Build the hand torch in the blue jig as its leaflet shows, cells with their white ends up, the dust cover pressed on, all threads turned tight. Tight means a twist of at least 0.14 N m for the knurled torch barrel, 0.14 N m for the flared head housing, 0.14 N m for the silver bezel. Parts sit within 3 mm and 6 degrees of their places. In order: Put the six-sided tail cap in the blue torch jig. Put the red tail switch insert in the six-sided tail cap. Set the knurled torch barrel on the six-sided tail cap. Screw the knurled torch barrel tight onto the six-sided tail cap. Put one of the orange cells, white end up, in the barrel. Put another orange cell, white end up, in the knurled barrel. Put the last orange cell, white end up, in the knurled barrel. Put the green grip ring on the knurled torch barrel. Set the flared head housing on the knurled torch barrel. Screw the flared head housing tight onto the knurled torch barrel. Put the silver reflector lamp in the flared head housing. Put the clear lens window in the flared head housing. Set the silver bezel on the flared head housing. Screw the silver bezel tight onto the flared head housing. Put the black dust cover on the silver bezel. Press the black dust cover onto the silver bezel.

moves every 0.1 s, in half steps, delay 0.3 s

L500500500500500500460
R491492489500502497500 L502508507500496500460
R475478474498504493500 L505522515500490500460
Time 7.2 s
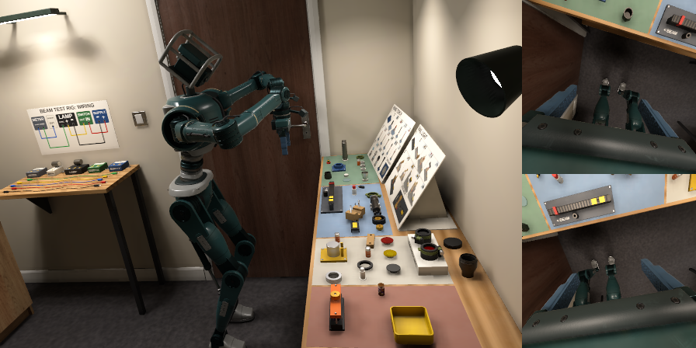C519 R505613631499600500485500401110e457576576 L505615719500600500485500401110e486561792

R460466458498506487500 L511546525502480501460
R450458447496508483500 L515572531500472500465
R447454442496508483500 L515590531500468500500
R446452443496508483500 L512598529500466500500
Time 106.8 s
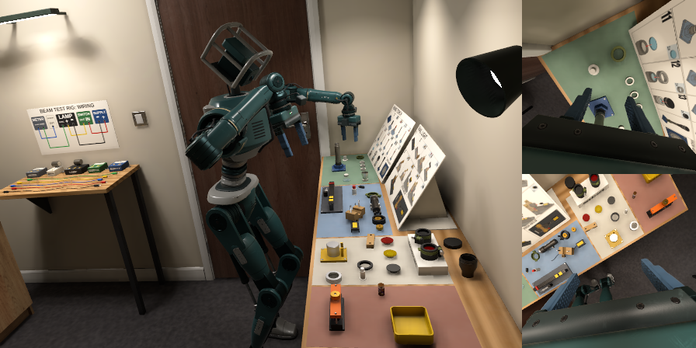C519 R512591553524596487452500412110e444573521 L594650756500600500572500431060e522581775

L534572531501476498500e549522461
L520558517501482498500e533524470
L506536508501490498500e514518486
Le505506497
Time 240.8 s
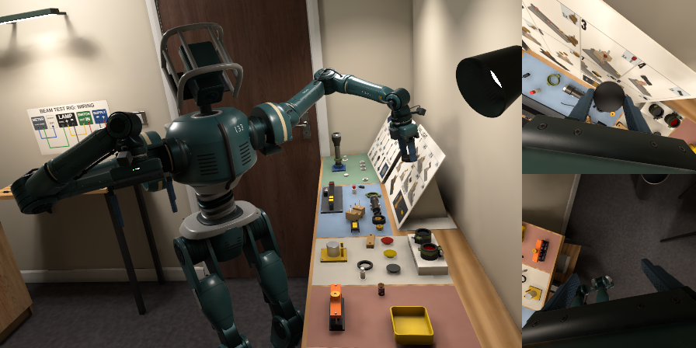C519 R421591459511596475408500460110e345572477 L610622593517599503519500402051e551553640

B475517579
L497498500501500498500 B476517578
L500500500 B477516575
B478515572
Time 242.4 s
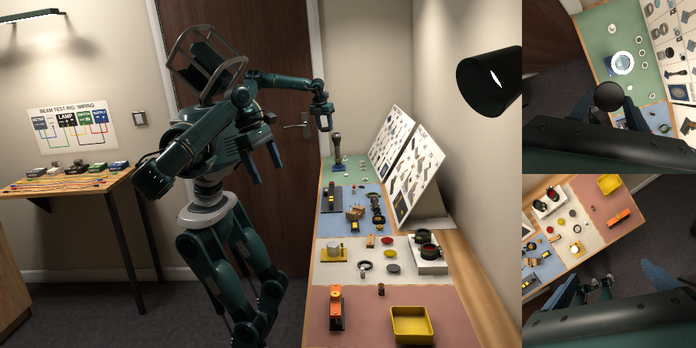C519 R488591504524596486451500413110e420572474 L558622726512598513574500433051e478552729

L509490508500496500500
L521482518500492500500
L537488534500488500500
L554500548500484500500
L561516555500480500500
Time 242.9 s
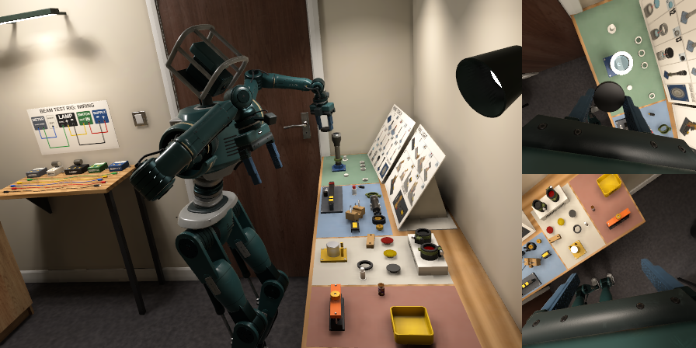C519 R488591504524596487451500413110e420572474 L559621726512598513575500434051e479553729

L558528552501480498500
L540534539501484498500
L525534524501488498500
L512520510
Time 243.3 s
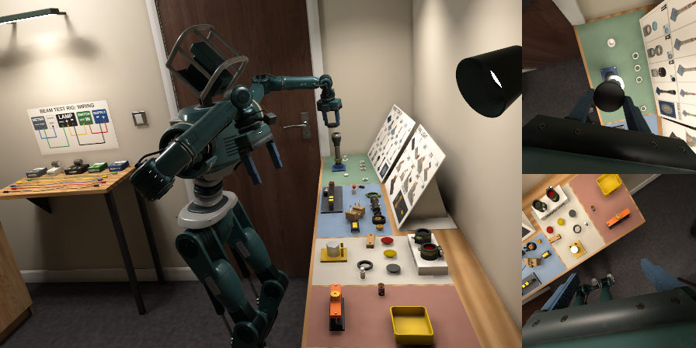C519 R488591504524596487451500413110e420572474 L569621735509599514582500443051e489561729

L505506504
hold
hold
hold
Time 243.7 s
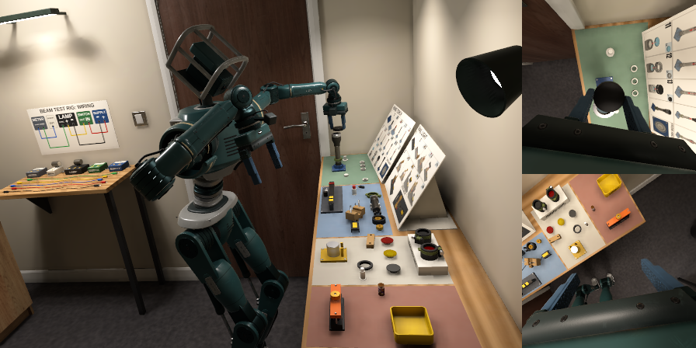C519 R488591504524596487451500413110e420572474 L575628741508599515587500451051e495571729

hold
L500500497
hold
L501500498
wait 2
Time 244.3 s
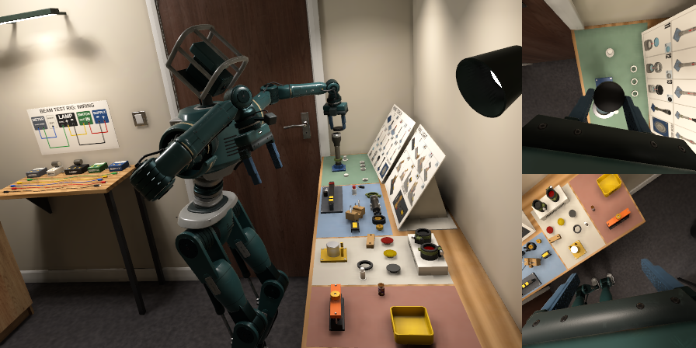C519 R488591504524596487451500413110e420572474 L575628741509598515587500451051e495571729

hold
L498500499
L497500495
L495500490
L493502489
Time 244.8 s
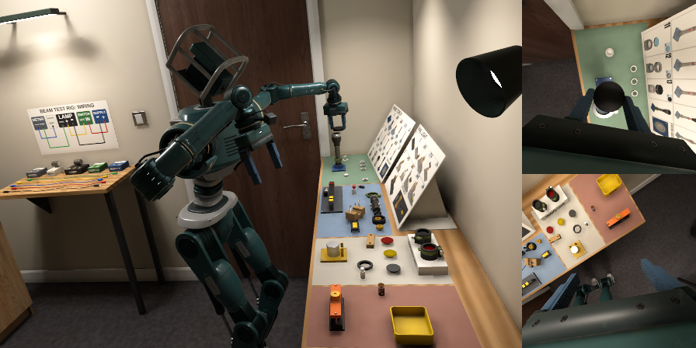C519 R488591504524596487451500413110e420572474 L576628741509598515587500451051e496571729

L492500491
L492500491
L492500491
L495500490
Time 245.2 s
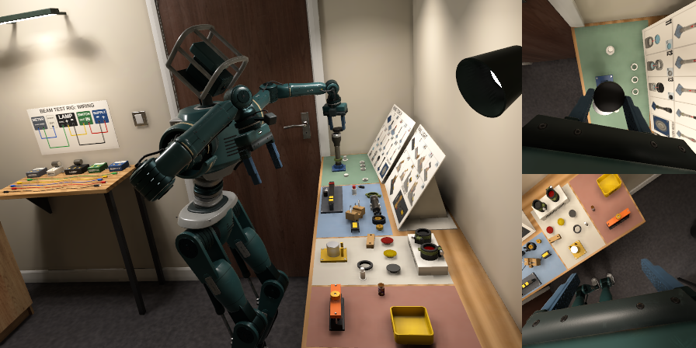C519 R488591504524596487451500413110e420572474 L574628739509598515587500451051e495569729

L495500490
L493502489
L492502491
L492502494
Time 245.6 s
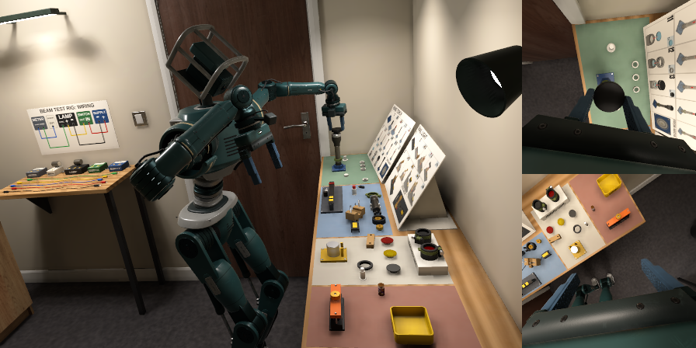C519 R488591504524596487451500413110e420572474 L573628737509598515587500451051e493567729

L495504496
L498506496
L500508497
L500508500
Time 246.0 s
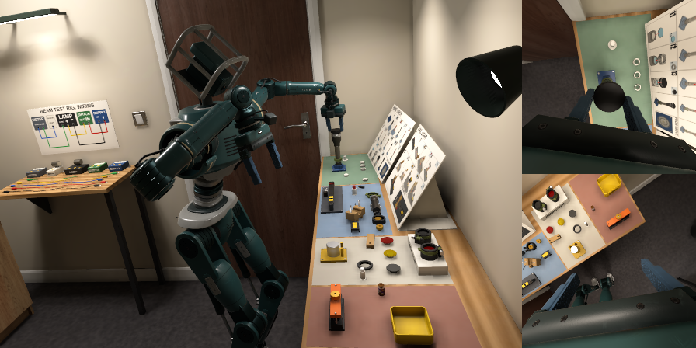C519 R488591504524596487451500413110e420572474 L571628735509598515587500451051e492565729

L500508500
L500508500
L500508500
L500508500
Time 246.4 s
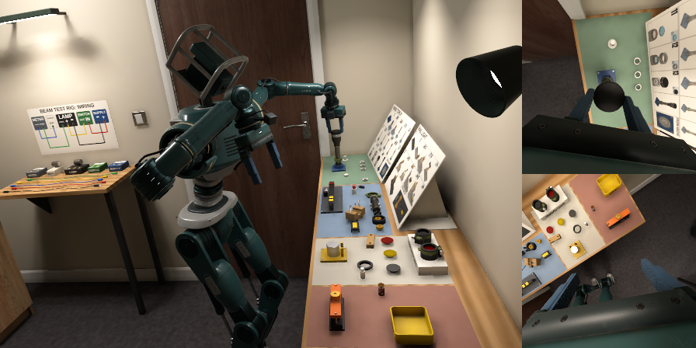C519 R488591504524596487451500413110e420572474 L571630735509598515587500451051e492565729

L500506500
L500506500
L500508500
L500500500
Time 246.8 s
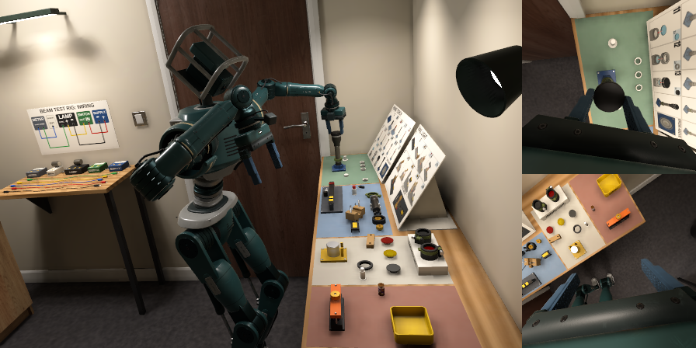C519 R488591504524596487451500413110e420572474 L571632735509598515587500451051e492565729

hold
hold
hold
hold
hold
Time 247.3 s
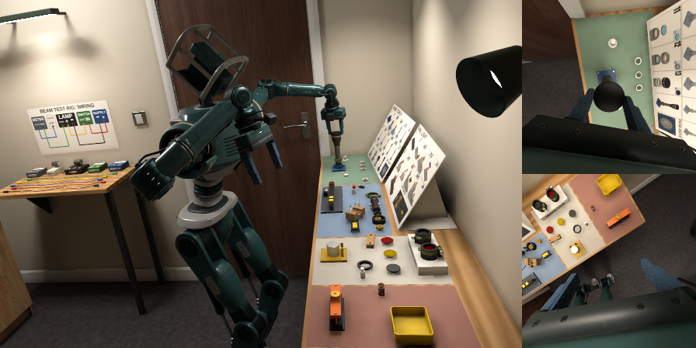C519 R488591504524596487451500413110e420572474 L571632735509598515587500451051e492565729

L501500498500500500511
hold
hold
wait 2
L500500500493500505500
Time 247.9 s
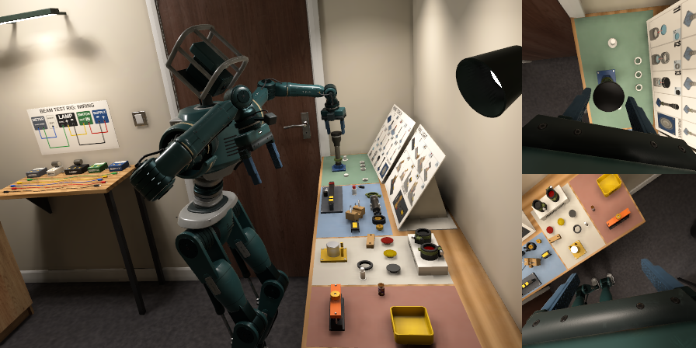C519 R488591504524596487451500413110e420572474 L571632735509598515587500451062e492565729

L500502500487500510500
L500502500482500511500
L500502500480500512500
L500500500485500508500
hold
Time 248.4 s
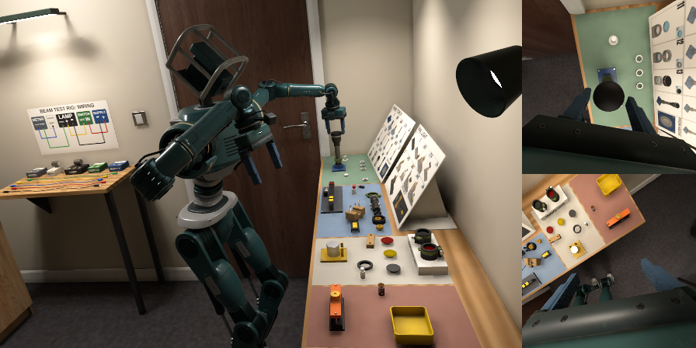C519 R488591504524596487451500413110e420572474 L571632735505599510587500451062e494568729

L500500500
L500500500500498500484
hold
hold
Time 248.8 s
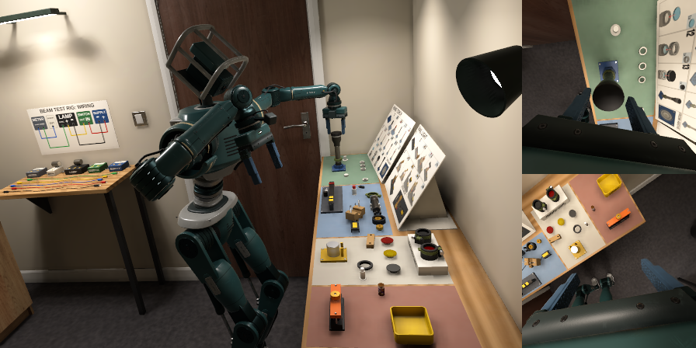C519 R488591504524596487451500413110e420572474 L571632735500600500587500451062e497574728

hold
hold
L500500500500500500494
hold
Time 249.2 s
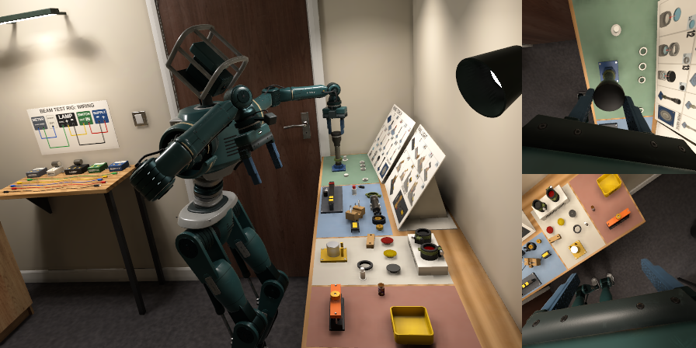C519 R488591504524596487451500413110e420572474 L571632735499600500588500452052e497574728

hold
hold
hold
L499500502
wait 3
L500500500500500500490
L500502500
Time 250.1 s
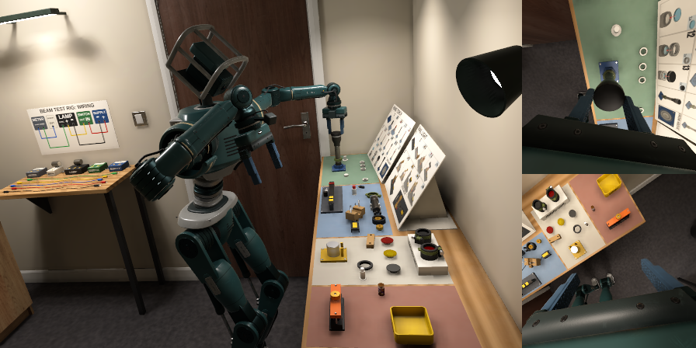C519 R488591504524596487451500413110e420572474 L571632735500600500588500452052e497574728

L500506500
L500508500
L500512500
L500514500
L500516500
L500520500
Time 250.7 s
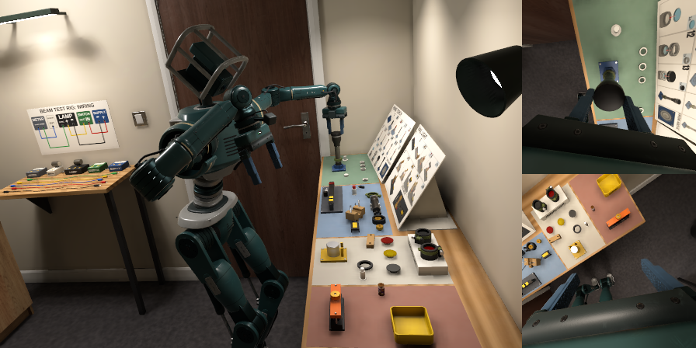C519 R488591504524596487451500413110e420572474 L571632735500600500588500452051e497574728

L500522500
L500526500
L502528501
L502530501500502503500
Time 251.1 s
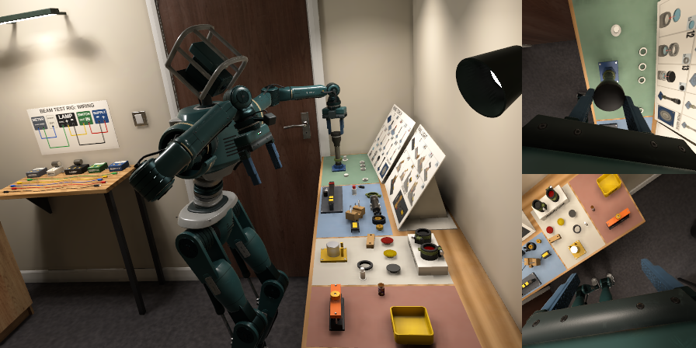C519 R488591504524596487451500413110e420572474 L571632735500600500588500452051e496573729

L500532500
L503504503500500500500
L502504501499500502500
hold
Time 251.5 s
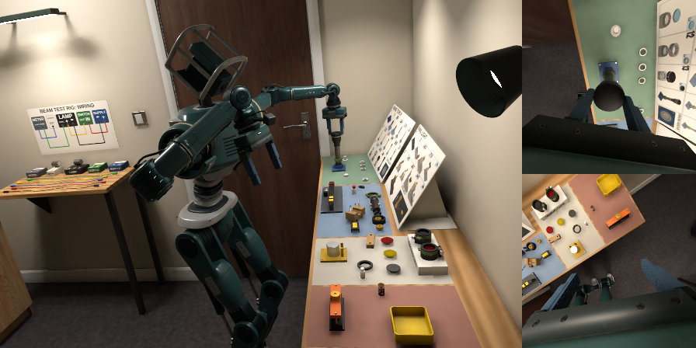C519 R488591503524596487451500413110e420572474 L571632735501600500587500451051e497574728

hold
hold
hold
L498502499
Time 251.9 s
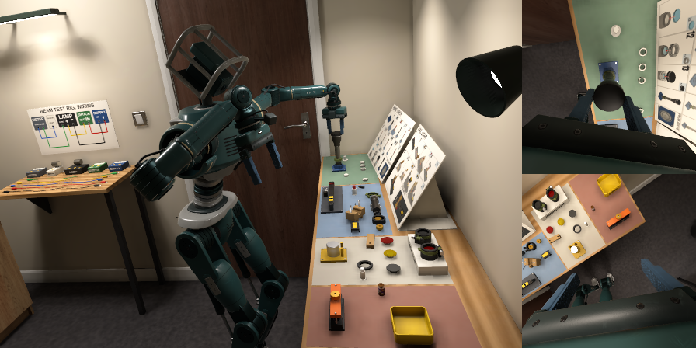C519 R488591504524596487451500413110e420572474 L571632735500600500587500452051e496573729

L500500497
L500498500
L500496500
hold
hold
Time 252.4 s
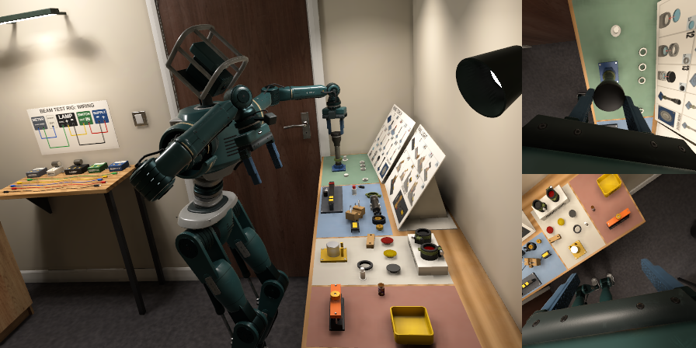C519 R488591504524596487451500413110e420572474 L571632735500600500587500451051e496573729

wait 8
L498496499
hold
hold
hold
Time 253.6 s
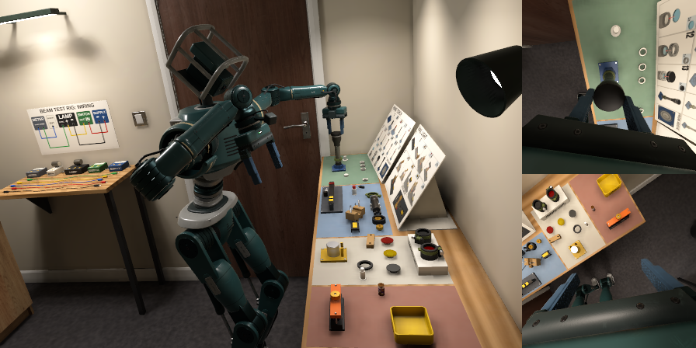C519 R488591504524596487451500413110e420572474 L571632735500600500587500451051e496573729

L498498499499500502513
hold
hold
hold
hold
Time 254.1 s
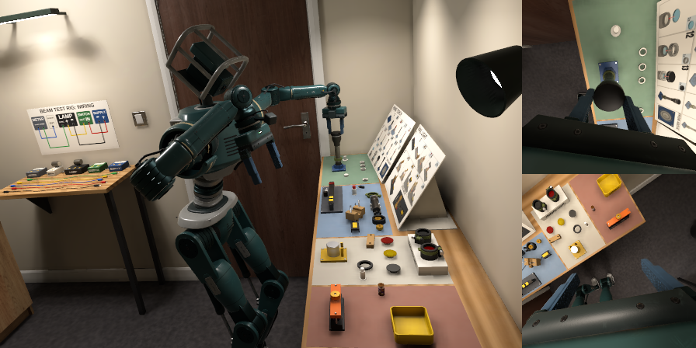C519 R488591504524596487451500413110e420572474 L571632735500600500587500451053e496573729

hold
L500500500
hold
hold
hold
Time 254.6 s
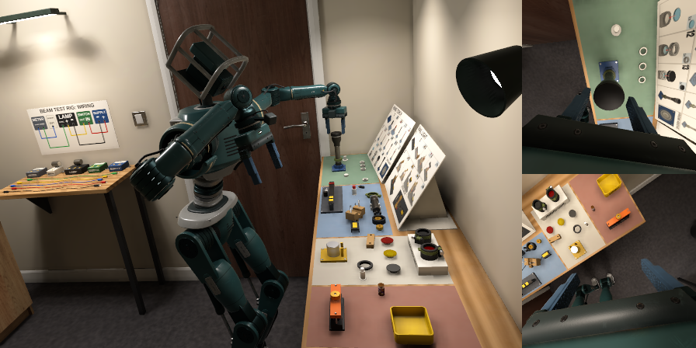C519 R488591504524596487451500413110e420572474 L571632735500600500587500451064e496573729

hold
L500502500
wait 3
L500472497
L496444492
L486432470503500500500
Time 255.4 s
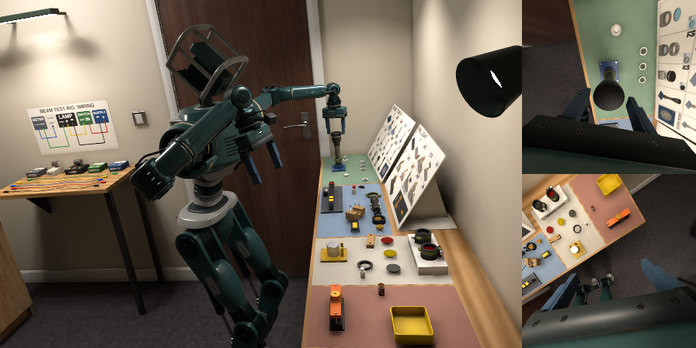C519 R488591504524596487451500413110e420572474 L571632735500600500587500451064e496574729

L474438444
L464452422500500500500
L459472415
L464496428
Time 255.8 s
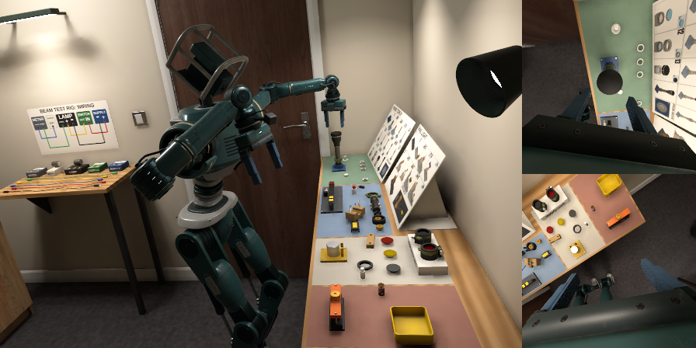C519 R488591504524596486451500413110e420572474 L569621730500600501587501451064e495570729

L476512451
L488512474
hold
hold
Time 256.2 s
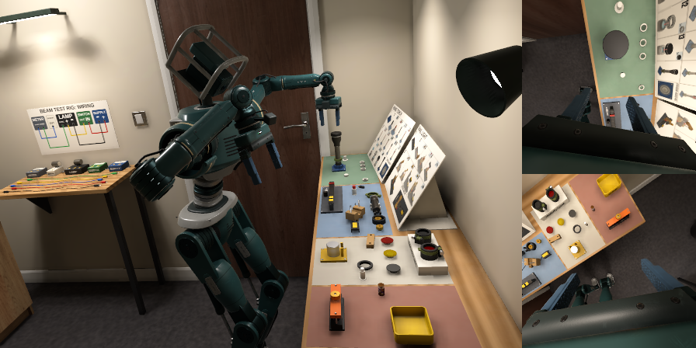C519 R488591504524596487451500413110e420572474 L562616714500600501587501451064e488561729

hold
hold
hold
hold
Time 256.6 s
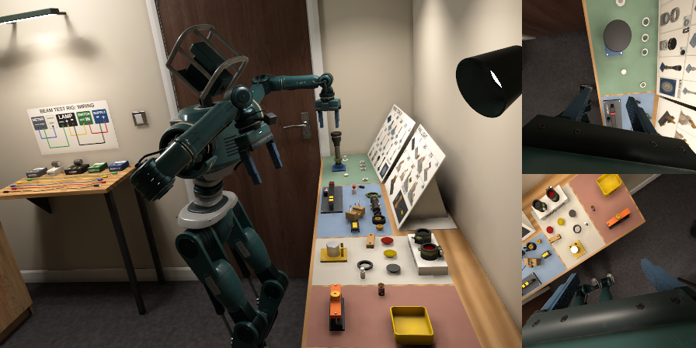C519 R488591504524596487451500413110e420572474 L561617712500600500587500451064e488560729

hold
hold
hold
hold
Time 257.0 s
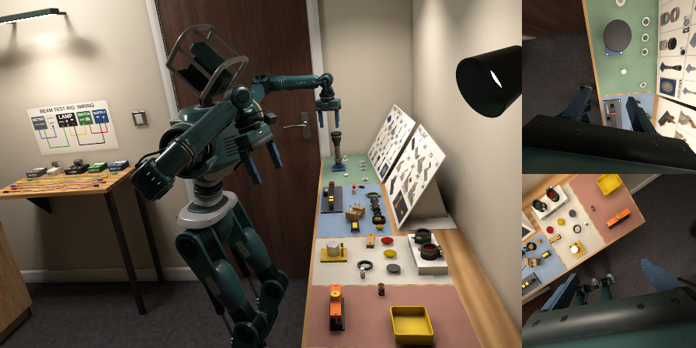C519 R488591504524596487451500413110e420572474 L561617712500600500587500451064e488560729

hold
hold
hold
hold
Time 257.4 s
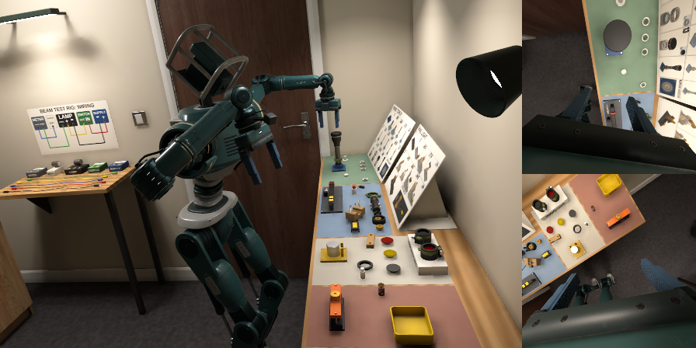C519 R488591504524596487451500413110e420572474 L561617712500600500587500451064e488560729

done
